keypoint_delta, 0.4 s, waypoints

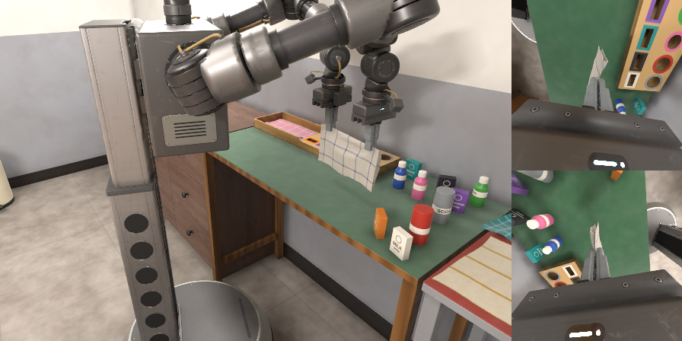R 301 375 898, 2 100 0, -87 2 -49, 2. L 222 373 1047, 3 100 1, 87 -3 49, 2. Base. Camera 547, -1 44 90, 100 2 0

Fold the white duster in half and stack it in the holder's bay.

R476489562508500497513501507 L500490573516498499505500503 B500500500
